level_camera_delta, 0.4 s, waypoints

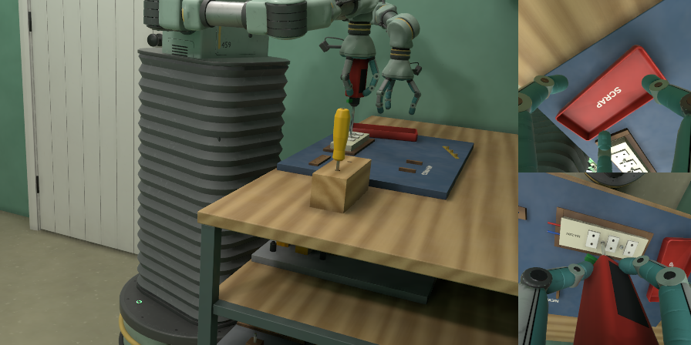R 273 204 1603, 3 100 4, 64 -5 77, 37, tips 0 -23 144, 24 13 146, -27 11 146. L 432 277 1801, 0 100 0, 91 0 -42, 93, tips 0 55 147, 47 -27 147, -47 -27 147. Base. Camera 1180, 2 27 96, 100 -6 0

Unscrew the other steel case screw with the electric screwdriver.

R500505499500500500485t500524487i464481476m539482475 L500500500500500500499t500500500i500500500m500500500 B500500500
